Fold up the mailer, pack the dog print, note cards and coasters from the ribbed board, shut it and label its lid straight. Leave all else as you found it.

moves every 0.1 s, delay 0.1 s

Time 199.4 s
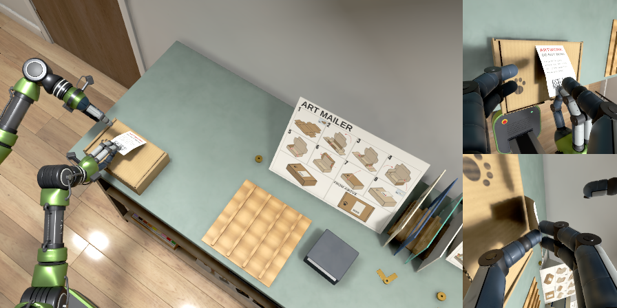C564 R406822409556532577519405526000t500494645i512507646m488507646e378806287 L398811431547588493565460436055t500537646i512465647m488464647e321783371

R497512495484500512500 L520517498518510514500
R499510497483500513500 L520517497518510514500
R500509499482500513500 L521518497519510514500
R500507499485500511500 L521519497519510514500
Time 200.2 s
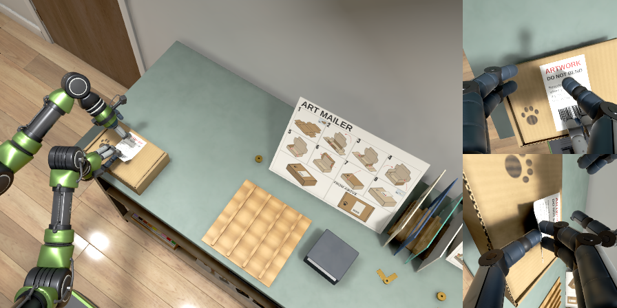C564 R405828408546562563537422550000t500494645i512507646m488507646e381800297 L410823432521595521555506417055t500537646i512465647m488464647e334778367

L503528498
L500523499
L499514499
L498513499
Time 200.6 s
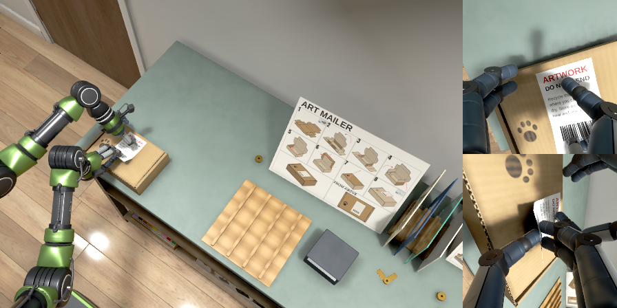C564 R405828408546562563537422550000t500494645i512507646m488507646e381799298 L412830431518595526552513416054t500536645i512465647m488464647e336777366

hold
hold
Lt500503502
hold
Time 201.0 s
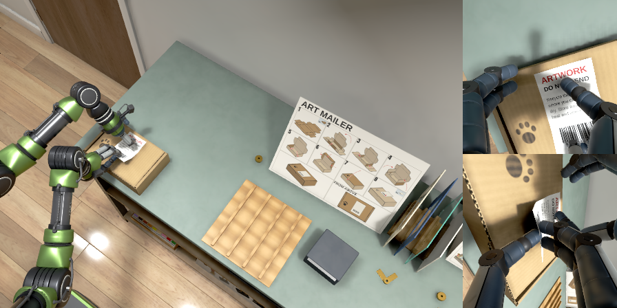C564 R405828408546562563537422550000t500494645i512507646m488507646e381799298 L412831431520595525552511415053t500535644i512465647m488464647e336777367

Lt500504502
R501501500 Lt500504502
hold
Lt500505502
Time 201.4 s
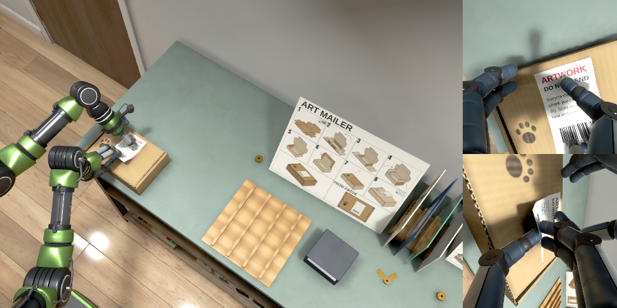C564 R405828408546562563537422550000t500494645i512507646m488507646e381799298 L412831431520595525552511415053t500535645i512465647m488464647e336777367

hold
Lt500505502
hold
R501500500 Lt500505502
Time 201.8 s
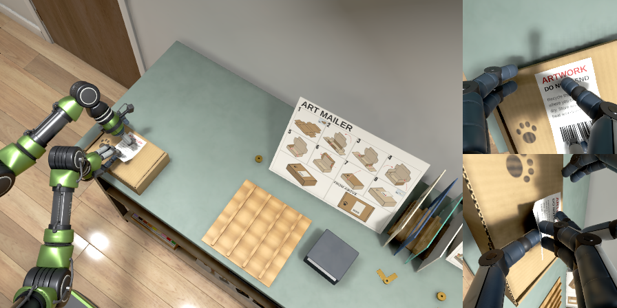C564 R405828408546562563537422550000t500494645i512507646m488507646e381799298 L412831431520595525552511415054t500535645i512465647m488464647e336777367

Rt500506497i500494497m500494497 Lt500506502
Rt500502499i500498499m500498499
R501498500t500499500i500501500m500501500 Lt500506502
Rt500498500i500502500m500502500
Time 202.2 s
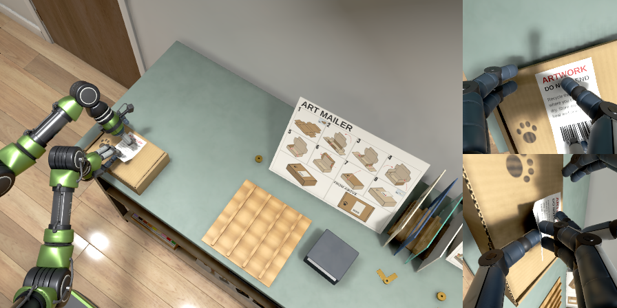C564 R405828408546562563537422550000t500494645i512507646m488507646e381799298 L412831431520595525552511415054t500536645i512465647m488464647e336777367

R501497499t500496500i500504500m500504500 Lt500506502
R500498498t500495500i500505500m500505500
R498499496t500492500i500505500m500505500
R497500494t500493500m500504500
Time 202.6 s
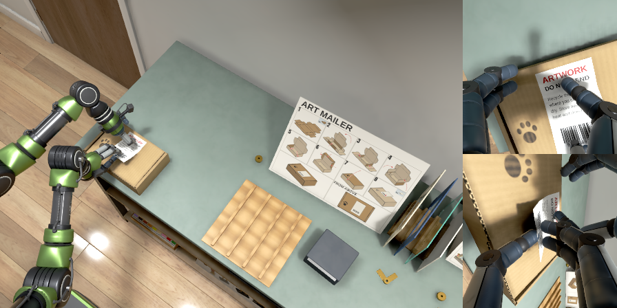C564 R405828408546562563537422550006t500489645i512511646m488511646e381799298 L412830431520595524552511415054t500536646i512465647m488464647e336777367

R496500493t500494500i500503501 Lt500507502
R494499491
R493499490
R492499489
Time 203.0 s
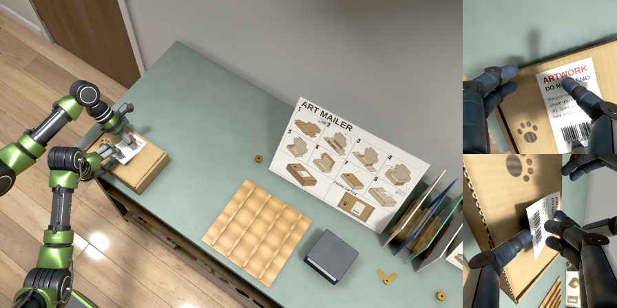C564 R404828407546562563537422550015t500482646i512514647m488514646e381800297 L412830432520595524552510415055t500537646i512465647m488464647e336777367

R491498487t500500499
R491496479500500502500t500501498 Lt500505501
R494494470503501503500t500502499 L499513499503498502500
R512492462506503504500t500502500 L498512497504492503500t500503501
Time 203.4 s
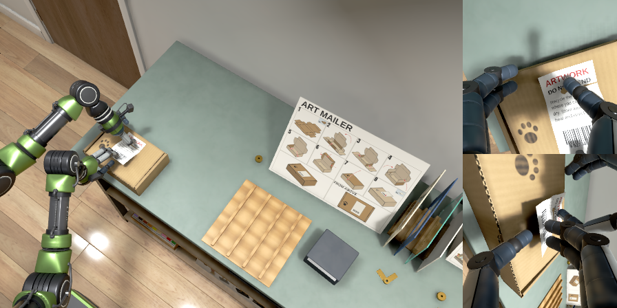C564 R402827402546562564537422550015t500482645i512514647m488514646e380803291 L412830431520595524552510415057t500539646i512465647m488464647e336777367

R529490456510505506500 L497511495505486503500
R542488451513506507500 L496510493507480503500t500502501
R547487449515506508500 L496509493507478503500
R548486449515507508500 L495509493508477504500
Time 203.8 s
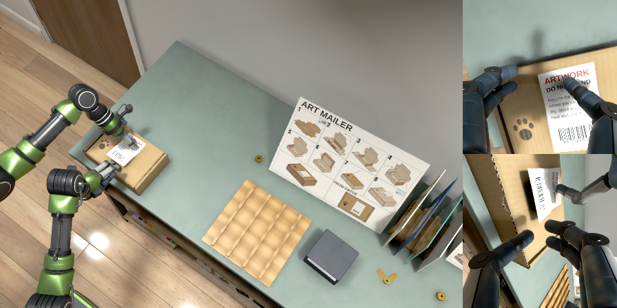C564 R408824390545559567544420541013t500484645i512514647m488514646e382808280 L411830431517594529561513422056t500538646i512465647m488464647e335781364

R548485449515507508500 L496508494507478504500t500503501
R548485449515507508500 L498508498506483503500
R546487452514506507500 L499509502
R533490465510505505500 L495509497
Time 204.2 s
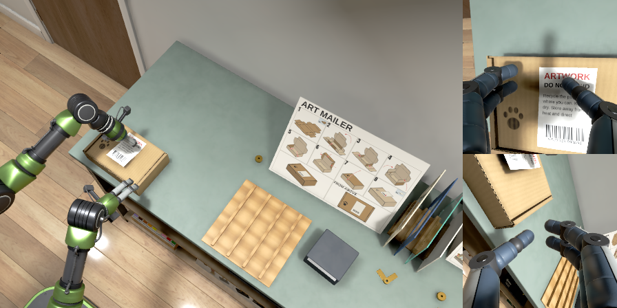C564 R424819373545551573554419524013t500484645i512514647m488514646e384813263 L410830429507593537577519439055t500536646i512465647m488464647e334787357

L489509489
L484510481
L479510475t500504500
L477510473
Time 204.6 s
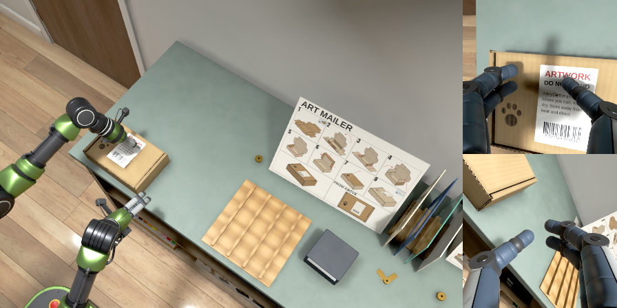C564 R433817365545547576558420515013t500484645i512514647m488514646e383814256 L409830427506592539579519442055t500536646i512465647m488464647e332790354

L477510472
L478510472
L479509472
L479509473
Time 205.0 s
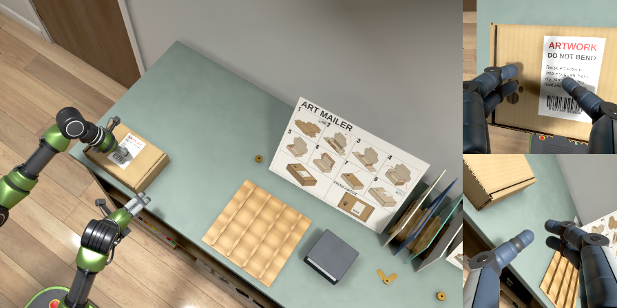C564 R433817365546547576558420514013t500484645i512514647m488514646e383814256 L403830419506591540580519443055t500536645i512465647m488464647e326797348

L479508474
L484508480t500505501
hold
hold
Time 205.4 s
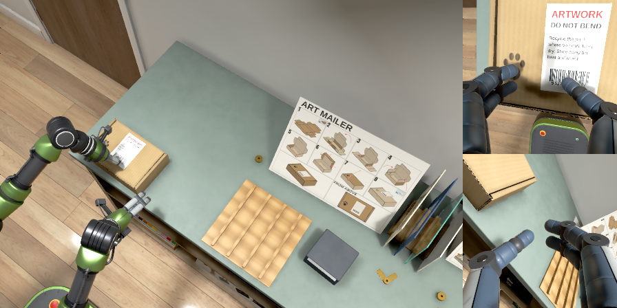C564 R433817365546547575558420514013t500484645i512514647m488514646e383814256 L398830412506591540580520443055t500536645i512465647m488464647e321802342

hold
Lt500505502
hold
Rt500492500i500509500m500509500 L496502497
Rt500483500i500517500m500517500 L495491497
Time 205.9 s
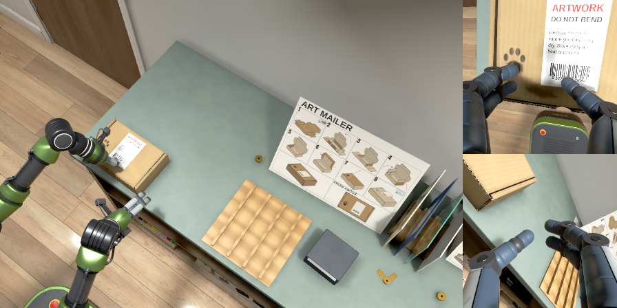C564 R433817365546547575558420514013t500484645i512514647m488514646e383814256 L397830411506591540580520443054t500536646i512465647m488464647e321803341

Rt500481500i500520500m500520500 L488480501498500500500
Rt500486500 L478470508497500495500
L465465514495500490500t500498499
L455467518494500487500t500496499
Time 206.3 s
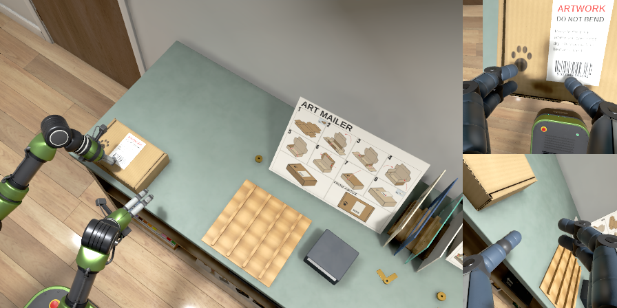C564 R433817365546547575558420514049t500466645i512533647m488533647e383814256 L394826411506592538580518443059t500541647i512465647m488464647e320803342

L449469521493500485500
L448470522493500484500t500498499
L448470523493500483500
L448470523493500483500
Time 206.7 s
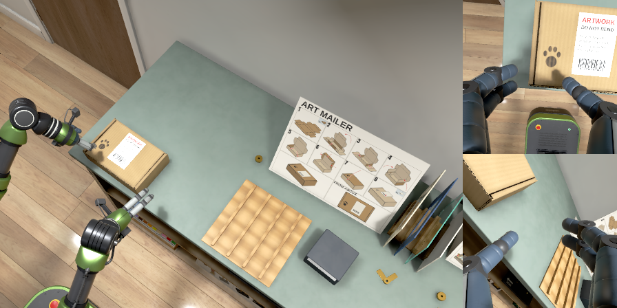C564 R433817365546547575558420514055t500464645i512536647m488535647e383814256 L379815417521592531581501442055t500537646i512465647m488464647e311804346

L456475519494500486500
L471484511
hold
hold
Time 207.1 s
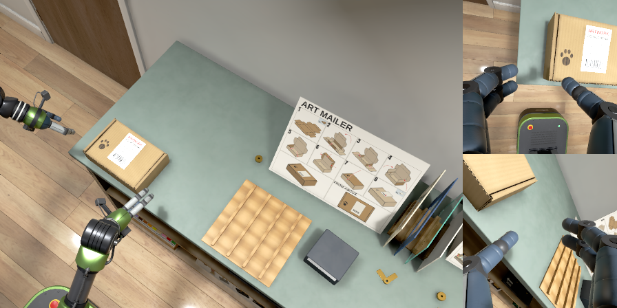C564 R432817365546547575558420514055t500464645i512536647m488536647e383814256 L365807424536590525580484442055t500537645i512465647m488464647e304804350

hold
hold
hold
hold
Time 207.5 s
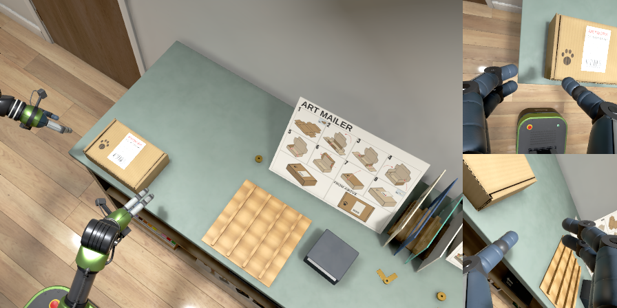C564 R433817365546547575558420514055t500464645i512536647m488536647e383814256 L364807424537589525580483442055t500537645i512465647m488464647e303804351

hold
L500499499
R499500498
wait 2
R500499499
hold
L503500500501500501500
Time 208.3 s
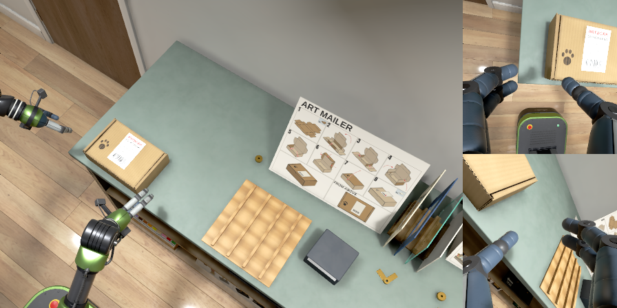C564 R432817365546547575558420514055t500464645i512536647m488536647e383814256 L364807424537590525580483442055t500537645i512465647m488464647e303804351

L520506502502500504500
L539513504504500508500
L555518506505500512500
L561520506506500513500
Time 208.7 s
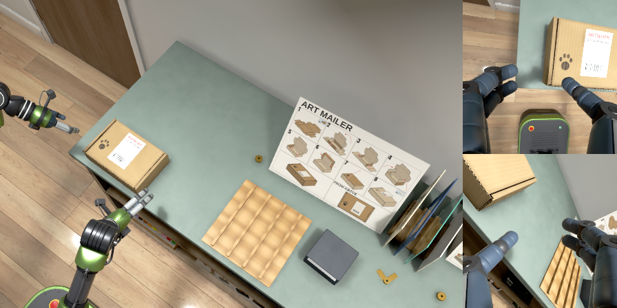C564 R432817365546547575558420514055t500464645i512536647m488536647e383814256 L371809425532591527581489442055t500537645i512465647m488464647e306803352

L564520506506500514500
L564520506507500514500
L563520506507500514500
L562521506507500513500
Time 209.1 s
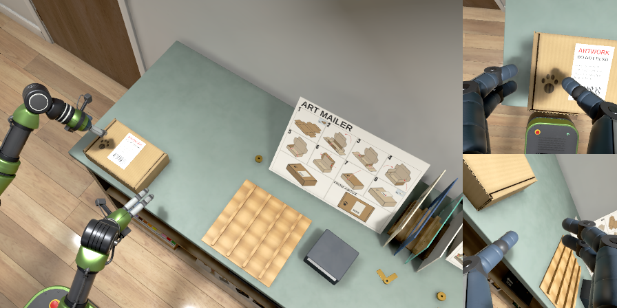C564 R433817365546547575558420514055t500464645i512536647m488536647e383814256 L392816428517593533581505442055t500537645i512465647m488464647e319797355

L555522505506500511500
L545523504505500509500
L529523502
L515522501502501503500
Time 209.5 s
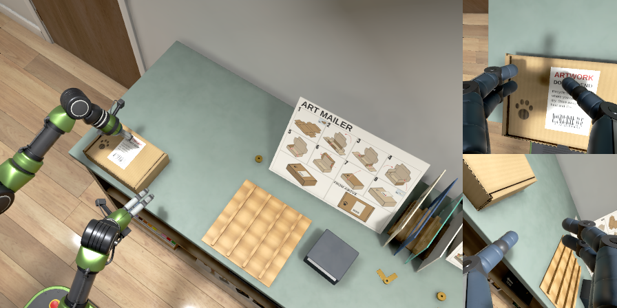C564 R433817365546547575558420514055t500464645i512536647m488536647e383814256 L409824430505592538580519443055t500537645i512465647m488464647e332788358

L505522500
L500520500
L498514498
L497510497
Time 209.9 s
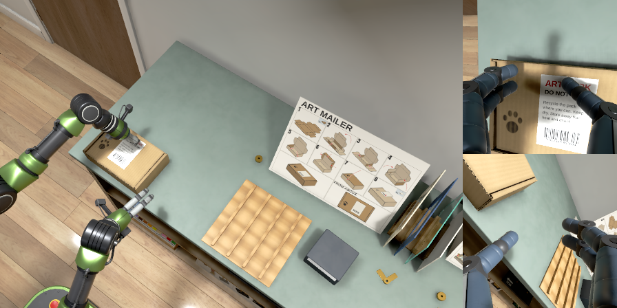C564 R432816364546547575558420514055t500464645i512536647m488536647e383814255 L412830431505592539579520442053t500535645i512465647m488464647e335786358

L495510497t500502501
L495509496
L494509496t500504501
L493509495t500505502
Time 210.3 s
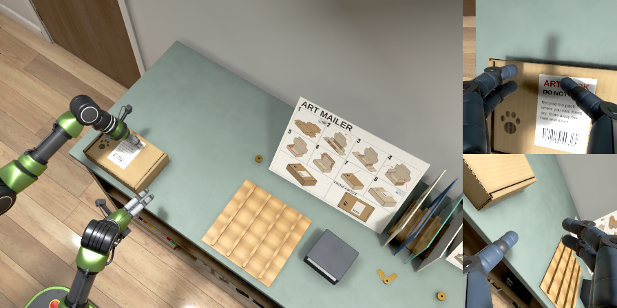C564 R433817365546547575558420514055t500464645i512536647m488536647e383814256 L412830430506592539580520443052t500534645i512465647m488464647e334786357

L491509492
L490509490t500506502
L489509489
L490507489t500506501
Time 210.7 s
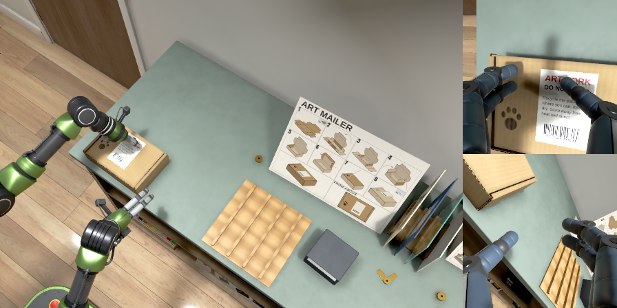C564 R433817365546547575558420514055t500464645i512536647m488536647e383814256 L410830429506592539580519443053t500534645i512465647m488464647e333788356

L491499490t500507501
L491489492
L484479495499500500500
L474471497498500496500t500502500
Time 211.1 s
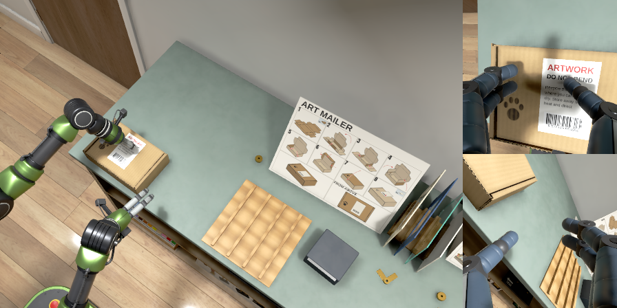C564 R433817365546547575558420514055t500464645i512536647m488536647e383814256 L407828426505592539579520442059t500540646i512465647m488464647e331791354

L460470497496500492500t500497499
L449472496495500489500t500496499
L442475496495500487500
L440476497494500487500
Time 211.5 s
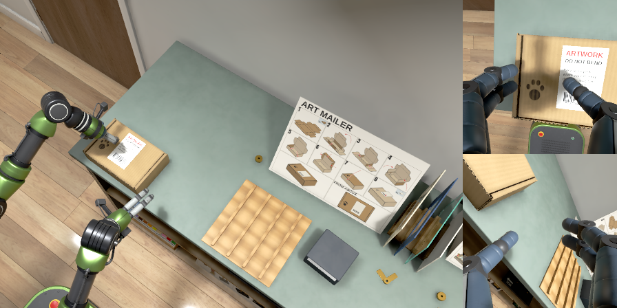C564 R433817365546547575558420514055t500464645i512536647m488536647e383814255 L395819425513593535581510442056t500538645i512465647m488464647e324795353

L440476497494500486500
L440476497494500486500
L440476496494500486500
L443477496494500487500
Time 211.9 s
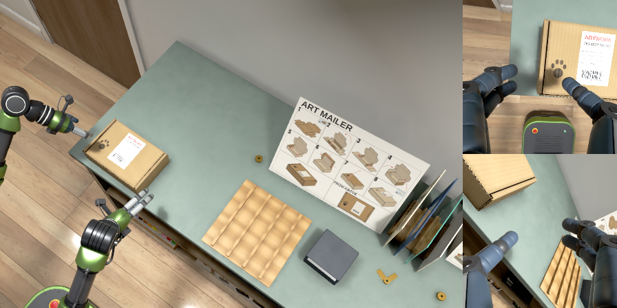C564 R433817365546547575558420514055t500464645i512536647m488536647e383814256 L376812424528591529581494442056t500537645i512465647m488464647e311801351

L458483497
L476491498497500495500
L491496499
hold
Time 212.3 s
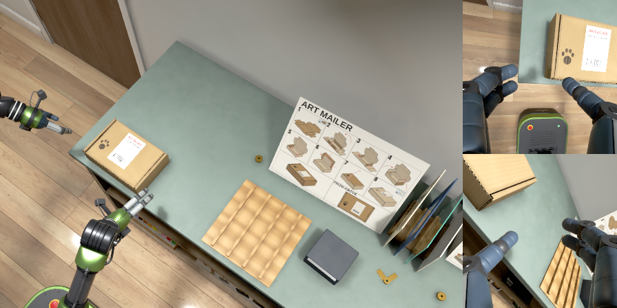C564 R432817365546547575558420514055t500464645i512536647m488536647e383814256 L364807423537589525580483442055t500537645i512465647m488464647e303804350

hold
hold
hold
hold
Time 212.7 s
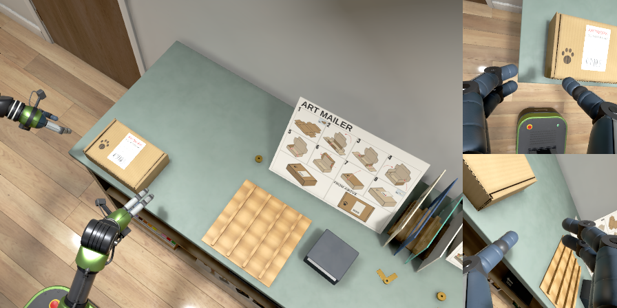C564 R433817365546547575558420514055t500464645i512536647m488536647e383814256 L364807423537589525580483443055t500537645i512465647m488464647e303804350

hold
hold
hold
hold
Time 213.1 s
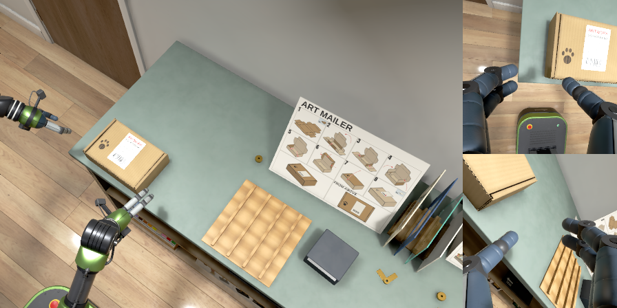C564 R433817365546547575558420514055t500464645i512536647m488536647e383814256 L364807423537589525580483443055t500537645i512465647m488464647e303804350

done
